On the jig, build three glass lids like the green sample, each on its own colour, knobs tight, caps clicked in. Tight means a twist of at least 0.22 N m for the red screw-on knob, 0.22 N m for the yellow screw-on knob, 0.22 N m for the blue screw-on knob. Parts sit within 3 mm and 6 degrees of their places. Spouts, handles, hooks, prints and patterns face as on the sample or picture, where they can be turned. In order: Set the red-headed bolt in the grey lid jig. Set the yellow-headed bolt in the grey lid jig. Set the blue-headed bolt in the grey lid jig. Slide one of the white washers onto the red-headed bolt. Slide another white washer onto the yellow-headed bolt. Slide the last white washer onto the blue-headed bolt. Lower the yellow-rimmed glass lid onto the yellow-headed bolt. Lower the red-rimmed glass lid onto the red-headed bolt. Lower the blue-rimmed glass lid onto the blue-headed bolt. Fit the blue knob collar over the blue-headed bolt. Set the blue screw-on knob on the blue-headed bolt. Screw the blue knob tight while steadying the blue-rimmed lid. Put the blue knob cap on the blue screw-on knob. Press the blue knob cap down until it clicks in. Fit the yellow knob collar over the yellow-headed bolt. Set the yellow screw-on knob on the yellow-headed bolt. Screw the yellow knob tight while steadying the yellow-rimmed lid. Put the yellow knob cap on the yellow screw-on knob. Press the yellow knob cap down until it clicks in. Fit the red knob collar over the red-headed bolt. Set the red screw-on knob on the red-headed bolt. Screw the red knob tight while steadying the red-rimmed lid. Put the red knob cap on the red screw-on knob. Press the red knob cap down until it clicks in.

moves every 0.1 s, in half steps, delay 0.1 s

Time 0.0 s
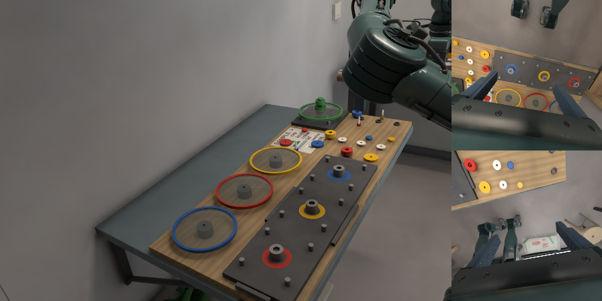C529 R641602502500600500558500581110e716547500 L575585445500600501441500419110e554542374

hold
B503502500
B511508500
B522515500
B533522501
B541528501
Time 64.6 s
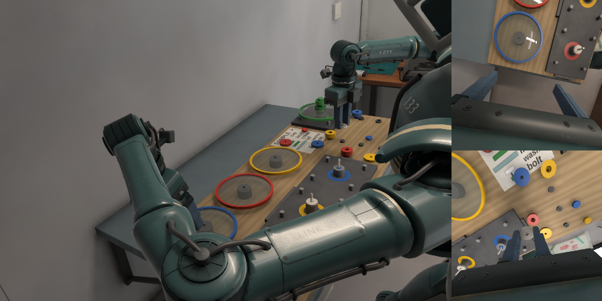C529 R575628496500600501579500561025e650580514 L466616395516596522581500442110e491577317

R469504400e425508512
R469508403e420506508
R473512418
R479518437
R489520467
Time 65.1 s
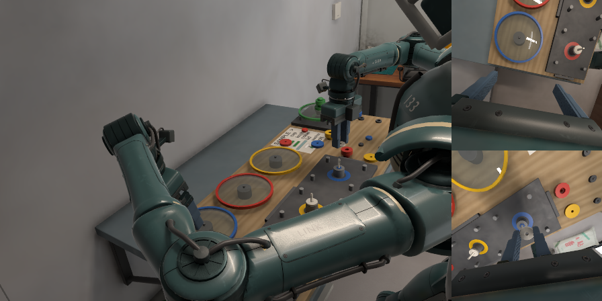C529 R568630472500600500579500561025e630581516 L466616395516596522581500442110e491576317

R497516488
hold
R500502500
hold
hold
R500512500
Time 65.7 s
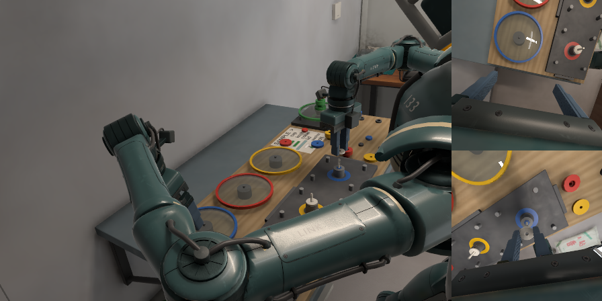C529 R567632469500600500579500561025e626583516 L466616395516596522581500442110e491576317

R499524502
R499532502
R499534502
R500536500
R500536500
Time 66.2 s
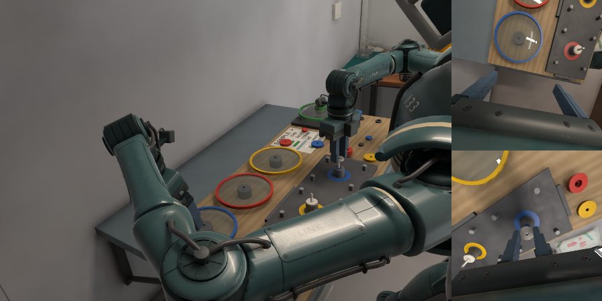C529 R567639469500600500579500561025e626585516 L466616395516596522581500442110e491576317

R500528500
R500522500
R500512500
hold
hold
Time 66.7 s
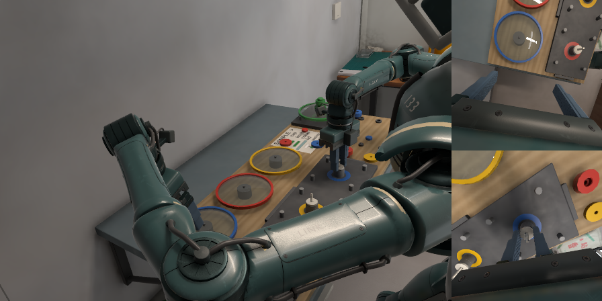C529 R567645469500600500579500561025e627588515 L466616395516596522581500442110e491576317

R500500500500500500518
hold
hold
hold
hold
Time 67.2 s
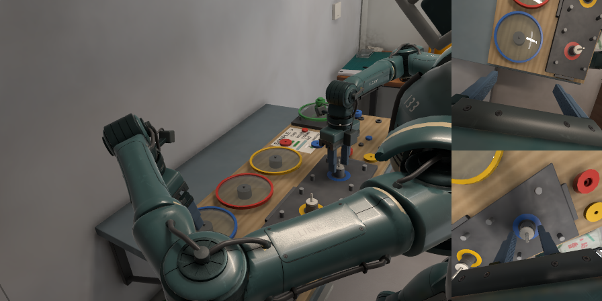C529 R567645469500600500579500561043e627588515 L466616395516596522581500442110e491576317

hold
R500482500500500500540 L506502512
R500464500500502500540 L516506526
R498450503497508500540 L527514547
R493450510496518499540 L537518564
R484462525493528500540 L543520576
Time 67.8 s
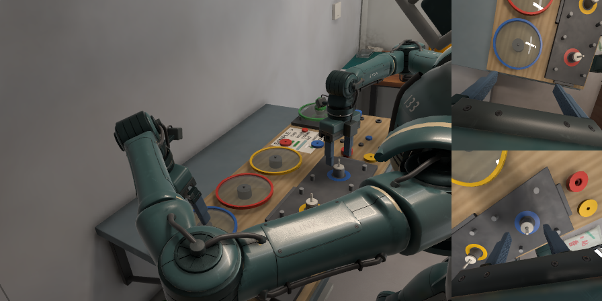C529 R567637469500600499581501558068e627586516 L470618402516596522581500442110e490577320

R476476537493534500538 L546520583
R471490543492536501500 L546522583
R468496544492538501500 L548522584
R469502542491538499500 L546522583
R469504542491538499500 L548520584
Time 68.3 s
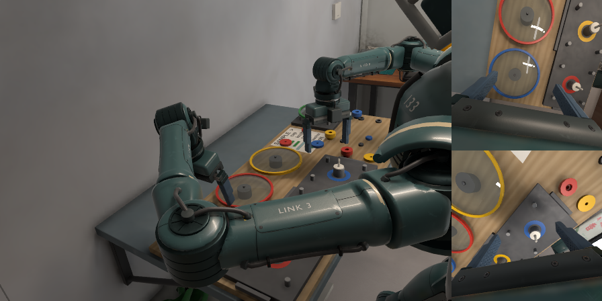C529 R560633479498600492595504530110e629584516 L482623423516596522581500442110e486579336

R468506544492536501500 L548522584
R468508544492536501500 L548522584
R468508544490538500500e499496502 L546522583
R468506544490538500500e494498501 L546520583e512500583
R470506545493538500500e493502500 L546520583
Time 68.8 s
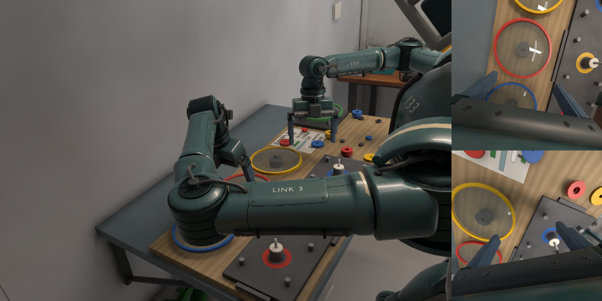C529 R551635491495599484600504495110e628584516 L494630445517596522581499442110e487582356

R469506542493536500500 L545518585
R468508544492536501500 L548522584
R468510544492536501500 L546522583
R468512544492538501500 L546524583
R468514544493538500500 L544530582502498501500
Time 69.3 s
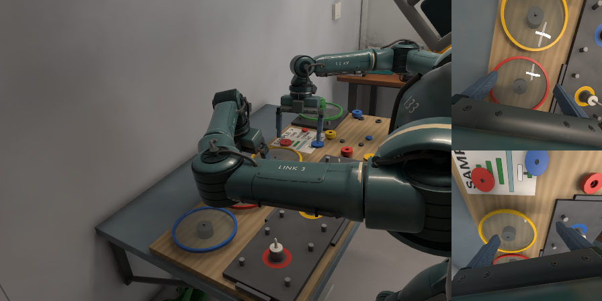C529 R543637502489597480593503463110e625585516 L507635467517596522581499442110e493583378

R469520542493532500500 L537536569
R473526537493526500500 L528538553
R481528526497516500500 L516532532
R491526513 L508524513
R496516505 L500512503
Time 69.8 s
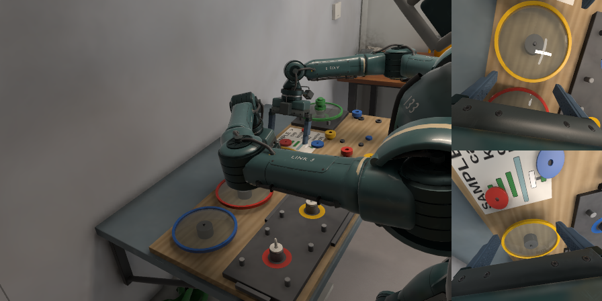C529 R537643511484596478582500442110e620588515 L514644481516596522582500443110e503587393

hold
R500500500
hold
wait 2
R500512500 L500512500
R498526499 L498524499
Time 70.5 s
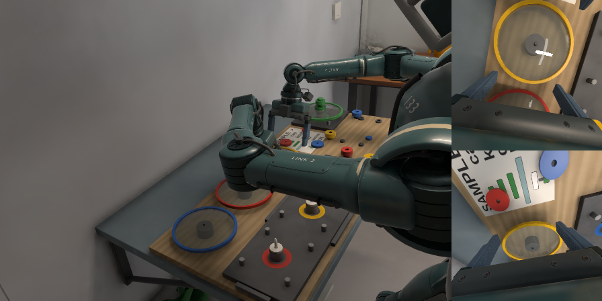C529 R536644511484596478582500442110e620589515 L514645482516596523582500443110e504588394

R500538497 L498534499
R498540499 L500534500
R500532500 L500528500
R500520500 L500518500499502502500
R500508500
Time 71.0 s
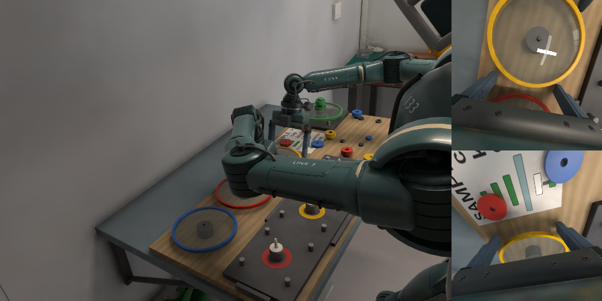C529 R536653511484596478582500442110e620592514 L514652481516596523582500443110e505591394

L500500500500500500500
hold
R500500500500500500460 L500500500500500500460
R500500500500500500460 L500500500500500500460
R500500500500500500462 L500500500500500500462
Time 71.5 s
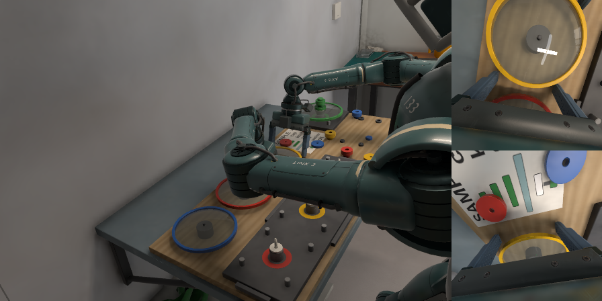C529 R536654511484596478582500442102e619593514 L514653481516596522581500442102e505592394

hold
hold
hold
hold
hold
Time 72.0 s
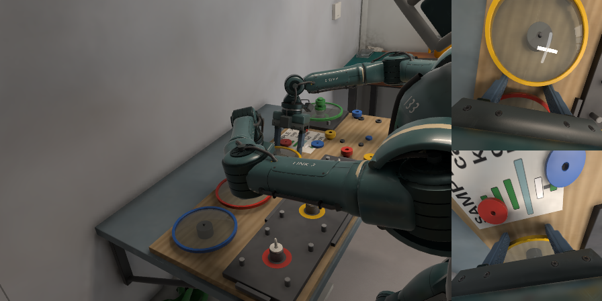C529 R537654512484596479581500442070e620593514 L514653481516596522582500442070e505592394

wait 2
R498488493 L505488506
R496476492 L505476506
R496458492 L506458505
R497442488 L507442500
R500426473 L511426485
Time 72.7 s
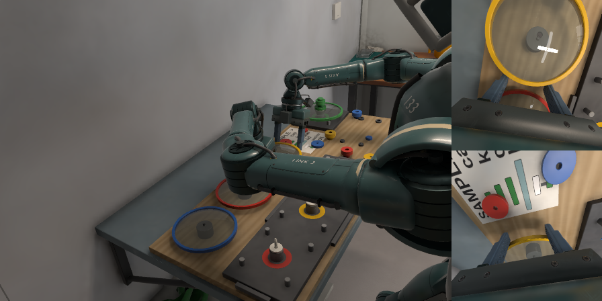C529 R537648512485597479581500442070e620591514 L514648481515596521582500442070e504590394

R507422450 L518422466
R511440424 L525440439
R516466403 L530466418
R517486391e513492502 L534486406
R520494388 L535494404
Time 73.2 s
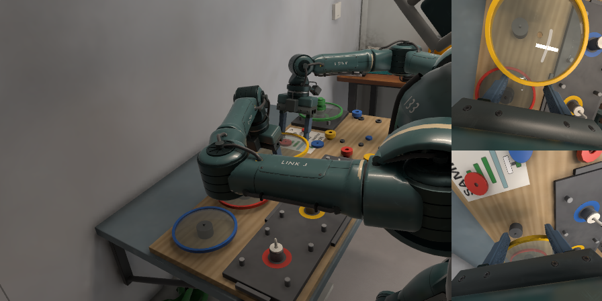C529 R541635497485597479581500442069e624586515 L517634465515596522582501443070e495583382

R520498388 L536498403
R521498387 L536498403
R518498387 L536498403
R518498387 L536498403
R518500387 L538500404
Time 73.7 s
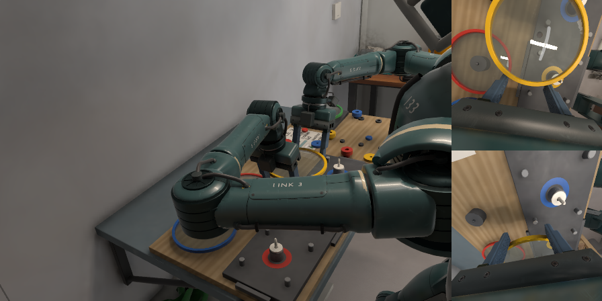C529 R547634470485597479581500442069e624586515 L524634439514596522582501443069e487583360

R518500394 L536500410501502496500
R513502411 L531504426
R507506429 L527508446
R501510454 L520512470
R494510474 L514512491
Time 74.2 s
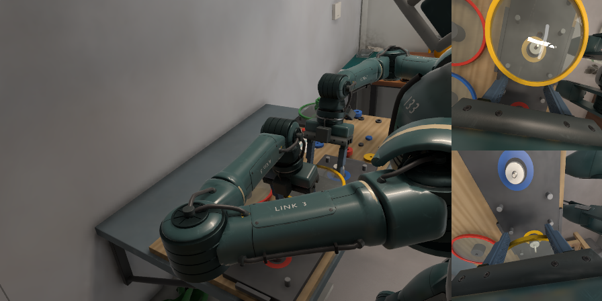C529 R553636449486597479582500442069e615588514 L529635418514597522582501443069e486583341

R492506487
R493502490
hold
hold
R491506491 L510508507
R490516490 L510516507
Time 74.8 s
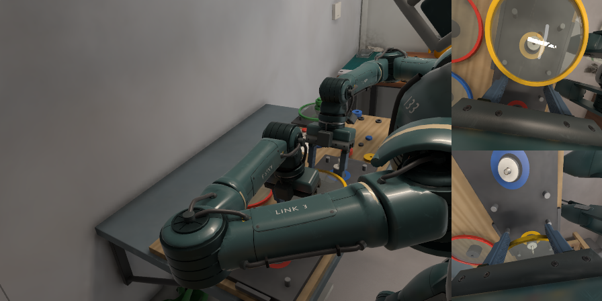C529 R553637448486597478582499443069e614589514 L529636417514597521582500443069e486584339

R490522490 L510522507
R489522492 L510524507
R491522491 L510524507
R491522491e497506498 L510524507
R491524491498502503500 L510524507
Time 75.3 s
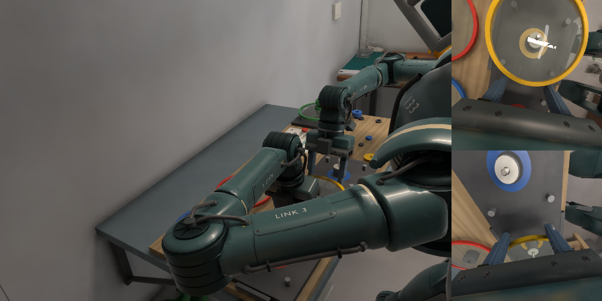C529 R553643448486597478582499443069e614592513 L529642417514597521582500443069e487587338

R490524493 L510524507
R490518493 L510520507
R490514493 L511516508
hold
L511502508
